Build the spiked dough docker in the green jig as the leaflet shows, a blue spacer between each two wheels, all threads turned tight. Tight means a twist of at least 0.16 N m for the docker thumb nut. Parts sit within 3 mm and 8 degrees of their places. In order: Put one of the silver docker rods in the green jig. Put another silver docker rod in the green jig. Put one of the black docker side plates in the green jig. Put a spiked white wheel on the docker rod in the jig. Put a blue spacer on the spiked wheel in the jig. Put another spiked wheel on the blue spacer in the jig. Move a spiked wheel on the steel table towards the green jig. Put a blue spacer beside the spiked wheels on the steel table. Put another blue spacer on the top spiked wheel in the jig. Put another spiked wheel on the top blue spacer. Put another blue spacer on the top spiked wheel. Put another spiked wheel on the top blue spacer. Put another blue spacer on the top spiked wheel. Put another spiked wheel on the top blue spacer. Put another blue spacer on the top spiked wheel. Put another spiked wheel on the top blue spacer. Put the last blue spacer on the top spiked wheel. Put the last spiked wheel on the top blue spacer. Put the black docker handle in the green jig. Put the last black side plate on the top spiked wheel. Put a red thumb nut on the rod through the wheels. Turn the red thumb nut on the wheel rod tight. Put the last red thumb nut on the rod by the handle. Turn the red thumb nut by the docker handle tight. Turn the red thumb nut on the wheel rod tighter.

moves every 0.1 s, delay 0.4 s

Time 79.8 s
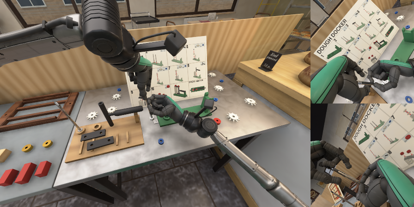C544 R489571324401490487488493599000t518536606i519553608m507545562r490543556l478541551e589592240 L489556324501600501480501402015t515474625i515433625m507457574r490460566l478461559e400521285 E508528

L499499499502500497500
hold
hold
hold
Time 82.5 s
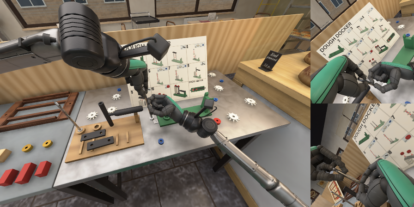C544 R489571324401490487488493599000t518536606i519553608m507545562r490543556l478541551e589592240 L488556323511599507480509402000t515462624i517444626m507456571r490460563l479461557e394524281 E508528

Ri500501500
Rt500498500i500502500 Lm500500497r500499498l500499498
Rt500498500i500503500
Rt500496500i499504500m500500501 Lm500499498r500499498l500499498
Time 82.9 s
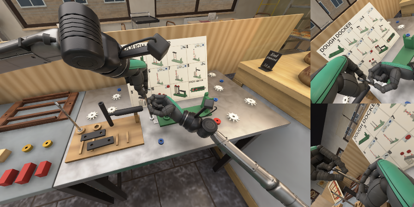C544 R489571324401490487488493599000t518535606i519553608m507545562r490543556l478541551e589592240 L488556323511599507480509402000t515462624i516444626m507456567r490460560l479460554e394524281 E508528

Rt499492501i498511499m500499505r500498504l500500503
Rt499491501i498512499m500499506r500499503l500499503
Rt500495500i499509500m500500506r500498507l501498506 Lr500498499l500499500
Rt500499499m499500506r500499504l500499503
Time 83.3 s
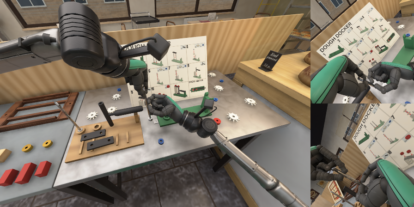C544 R489571324401490487488493599002t518533606i519555608m507545562r490543556l478541551e589592240 L488556323511599507480509402000t515462624i516444626m507456564r490459558l478459552e394524281 E508528

Rm499500505r500500504l500500503
Rt500501500r500500502l500500502
R505500500m500500502r500500502
R515501501r500500502
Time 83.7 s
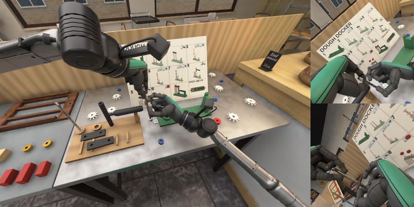C544 R489571324401490487488493599017t517524607i517568608m507544569r490541562l479540556e589592240 L488556323511599507480509402000t515462624i516444626m507455563r490457556l478459551e394524281 E508528

R523502502r500500502l501500501
R527502503r500499501e508499490
R525500502500501499500e513495492
R522497499500501497500 Le500496499
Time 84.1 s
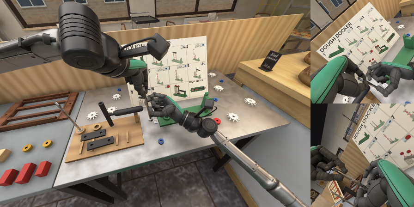C544 R490571324401490487488493599016t517525606i517568608m506544574r490541565l478540558e590592239 L488556323511599507480509402000t515462624i516444626m507455563r490457556l478458551e394524281 E508528

R520495496499502492500
R521492494499503487500
R523490493498504484500
R525488491498504482500
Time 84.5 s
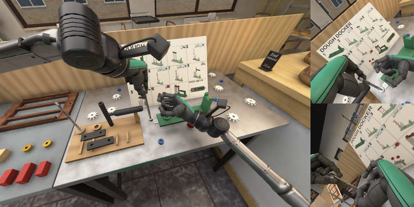C544 R501572325401491488489493599016t517525606i517568608m506544574r490540566l479540559e595590235 L488556323511599507480509402000t515462624i516444626m507455563r490457556l478458551e394523281 E508528

R526487490498504482500
R527487490497504482500
R527487490497504482500
R526487491497505482500
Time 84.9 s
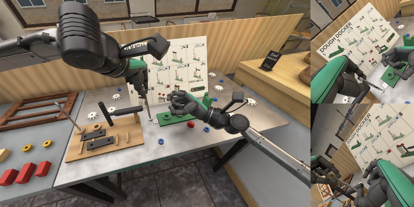C544 R510569323401510493493498600016t517525606i517568608m506544574r490540566l479540559e613570235 L488556323511599507480509402000t515462624i516444626m507455563r490457556l478458551e394523281 E508528

R525488491497505482500
R525488491498504482500
R525488491498504482500
R525488491497504481500
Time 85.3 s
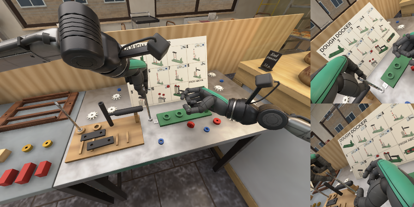C544 R522565319407536499500502600016t517525606i517568608m506544574r490540566l479540559e623550230 L488556323511599507480509402000t515462624i516444626m507455563r490457556l478458551e394523281 E508528

R525488491497504481500
R525488491498504482500
R524488491498504482500
R524489491497504482500
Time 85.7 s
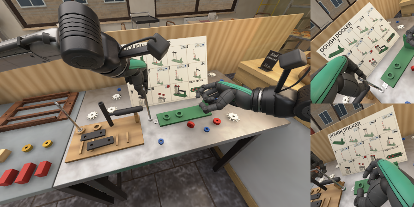C544 R533561315420559504508505600016t517525606i517568608m506544574r490540566l479540559e625542224 L488556323511599507480509402000t515462624i516444626m507455563r490457556l478458551e394523281 E508528

R524489491497504482500
R524489491497504481500
R523489491497504481500
R523490492497504482500
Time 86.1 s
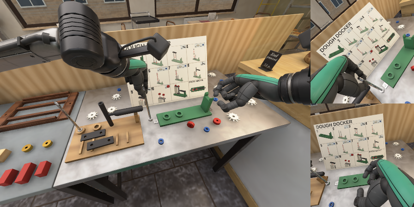C544 R545557312439579507517505598016t517525606i517568608m506544574r490540566l479540559e626537221 L488556323511599507480509402000t515462624i516444626m507455563r490457556l478458551e394523281 E508528

R521491493497504483500
R517493494498503486500
R512495495498502490500
R507497497499501493500
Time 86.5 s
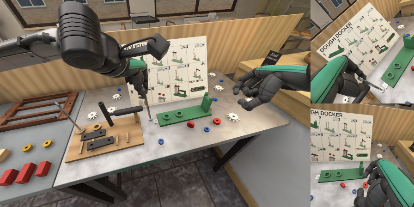C544 R556553308462592507525503597016t517525606i517568608m506544574r490540566l479540559e626535223 L488556323511599507480509402000t515462624i516444626m507455563r490457556l478458551e394523281 E508528

R504498498499500496500 Lt502492498
R503498498499500497500
R503498499
R501499500500500498500
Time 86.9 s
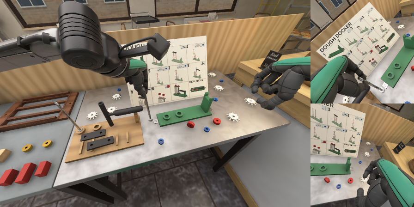C544 R564550305479598506530501595016t517525606i517568608m506544574r490540566l479540559e625535225 L488556323511599507480509402000t515462624i516444626m507455563r490457556l478458551e394523281 E508528

R500500500500500499500
hold
hold
L507499503500500501500
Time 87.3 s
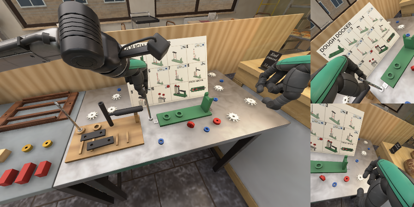C544 R566549305483598505531500595016t517525606i517568608m506544574r490540566l479540559e625535226 L488556323511599507480509402000t516463624i516444626m507455563r490457556l478458551e394523281 E508528

L515499507499499501500
L523500511499499502500
L527501513499499503500
L529501513498498503500
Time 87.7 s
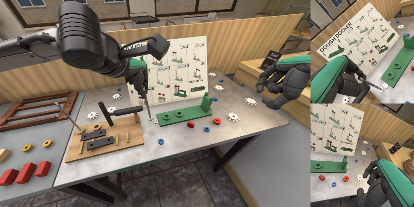C544 R566550305484599505531500595016t517525606i517568608m506544574r490540566l479540559e625535226 L488556323511599507480509402000t516463624i516444626m507455563r490457556l478458551e395523282 E508528

L528501513498498502500
L523501511499499502500
L518503509500499502500e522495509
L511506505
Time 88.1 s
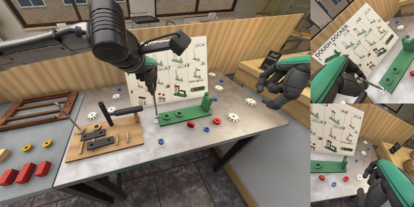C544 R566550305484599505531500595016t517525606i517568608m506544574r490540566l479540559e625535226 L498556328507600505482506402000t516463624i516444626m507455563r490457556l478458551e407521290 E508528

L505507502
L501506501
hold
hold
